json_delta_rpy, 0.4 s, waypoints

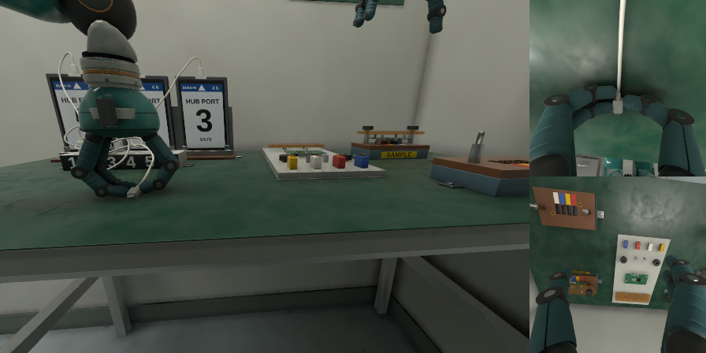R 505 -339 273, 0 0 -100, 0 100 0, 126, tips 0 -75 146, 12 74 147, -12 74 147. L 498 99 -2, 4 0 -100, 0 -100 0, 9, tips 0 15 129, 12 -10 130, -12 -13 130. Base. Camera 179 -22 102, 94 -23 -26, -24 -97 0

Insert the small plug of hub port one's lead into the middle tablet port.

{"right": {"position": {"x": 0.7, "y": -0.1, "z": -0.2}}, "left": {"position": {"x": 0.1, "y": 0.4, "z": -3.1}, "rotation": {"roll": 0.0, "pitch": 0.1, "yaw": 0.1}, "grip": 0.00, "thumb": {"thumb_x": 0.0, "thumb_y": -22.6, "thumb_z": -16.5}, "index": {"index_x": 0.0, "index_y": 18.4, "index_z": -12.5}, "middle": {"middle_x": 0.0, "middle_y": 19.2, "middle_z": -11.4}}}
